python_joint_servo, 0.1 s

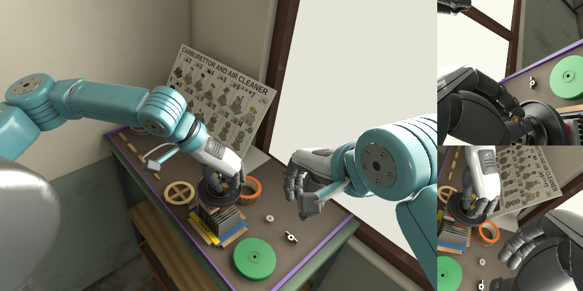R joints 142 64 -94 109 111 -76 9, 478 -238 266, 0 0 -100, 76 66 0, 22, tips 15 28 125, 24 65 125, 7 66 126. L joints 116 16 -85 96 84 -60 8, 525 -72 164, 24 3 -97, -29 96 -4, 1, tips 26 -40 122, 25 -59 126, 5 -53 123. Torso joints 198. Base. Camera 160 -263 620, 67 38 -64, 52 -85 4
right.servo_j([2.470, 1.109, -1.643, 1.907, 1.943, -1.322, 0.160])
right.gripper.move(0.022)
right.move_thumb(0.015, 0.028, 0.125)
right.move_index(0.024, 0.065, 0.125)
right.move_middle(0.007, 0.066, 0.126)
left.servo_j([2.019, 0.271, -1.485, 1.668, 1.464, -1.040, 0.141])
left.gripper.move(0.001)
left.move_thumb(0.026, -0.040, 0.122)
left.move_index(0.025, -0.059, 0.126)
left.move_middle(0.005, -0.053, 0.123)
torso.move(0.198)
base.move(0.000, 0.000, 0.000)

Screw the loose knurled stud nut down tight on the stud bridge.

right.servo_j([2.470, 1.109, -1.643, 1.906, 1.943, -1.322, 0.159])
right.gripper.move(0.023)
left.servo_j([2.012, 0.272, -1.480, 1.662, 1.468, -1.028, 0.115])
left.gripper.move(0.000)
left.move_thumb(0.018, -0.058, 0.115)
left.move_index(0.022, -0.045, 0.121)
left.move_middle(0.005, -0.049, 0.120)
